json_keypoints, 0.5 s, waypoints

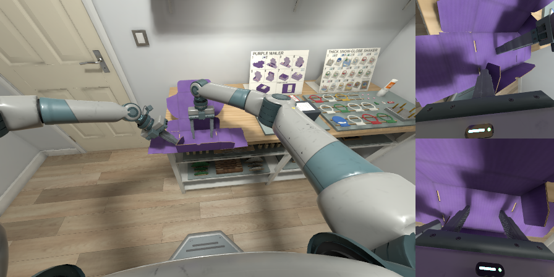R 655 -30 817, -24 0 -97, 1 -100 0, 88. L 600 106 836, 0 -59 -81, 1 -81 59, 0. Base. Head -6 49. Camera 129 -7 1392, 66 -6 -75, -10 -100 0
{"right": {"points": [684.0, -29.3, 933.5, 654.7, 24.4, 817.0, 655.4, -83.5, 817.1]}, "left": {"points": [599.5, 177.3, 933.3, 600.1, 98.3, 842.4, 599.9, 114.4, 830.6]}, "base": [0.0, 0.0, 0.000], "head": [-0.098, 0.851]}

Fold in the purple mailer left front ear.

{"right": {"points": [683.0, -30.3, 916.6, 653.5, 24.6, 800.7, 654.4, -83.5, 799.7]}, "left": {"points": [580.4, 142.3, 929.2, 581.5, 63.2, 838.5, 581.3, 79.3, 826.6]}, "base": [0.1, -0.2, 0.000], "head": [-0.095, 0.850]}
